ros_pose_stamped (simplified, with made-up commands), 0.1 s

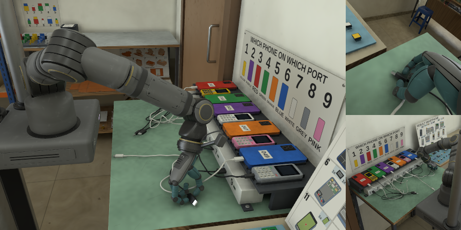R 425 -280 3, 34 -26 -90, -89 -39 -23, 7, tips 15 25 90, 15 53 91, 5 37 63. Base. Camera 297 -776 502, 14 88 -46, 99 -15 1
pose: {position: {x: 0.4245, y: -0.2798, z: 0.0032}, orientation: {x: 0.803, y: -0.553, z: 0.221, w: 0.012}}
gripper: {position: 0.0072}
thumb: {thumb_x: 0.0146, thumb_y: 0.0251, thumb_z: 0.0901}
index: {index_x: 0.0150, index_y: 0.0533, index_z: 0.0913}
middle: {middle_x: 0.0051, middle_y: 0.0366, middle_z: 0.0627}
base: {forward: 0.0000, left: 0.0000, turn_left: 0.000}

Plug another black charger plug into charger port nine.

pose: {position: {x: 0.4263, y: -0.2789, z: -0.0004}, orientation: {x: 0.813, y: -0.547, z: 0.191, w: 0.059}}
gripper: {position: 0.0073}
thumb: {thumb_x: 0.0146, thumb_y: 0.0252, thumb_z: 0.0901}
index: {index_x: 0.0150, index_y: 0.0527, index_z: 0.0917}
middle: {middle_x: 0.0043, middle_y: 0.0367, middle_z: 0.0624}
base: {forward: 0.0002, left: 0.0000, turn_left: 0.000}
